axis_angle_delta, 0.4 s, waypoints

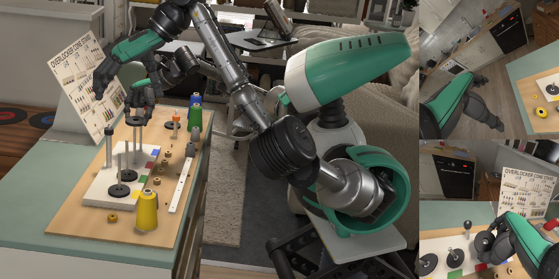R 563 -252 1036, 28 26 -92, 69 -72 0, 36, tips 16 7 124, 15 72 126, 7 45 63, -10 43 56, -22 42 51. L 584 121 1251, 0 0 -100, -100 0 0, 96, tips 15 12 123, 21 -106 124, 4 -106 125, -13 -107 122, -28 -104 102. Base. Camera 602 1126 1627, -17 -89 -43, -99 15 8

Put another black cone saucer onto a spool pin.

right position: 0.2 -0.2 -6.2; gripper: 2.1; thumb: 0.0 1.3 -0.1; index: 0.1 -1.2 -0.2; middle: 0.0 0.0 0.0; ring: 0.0 0.0 0.0; little: 0.0 0.0 0.0
left position: 0.0 0.0 0.0
base: 0.0 0.0 0.0
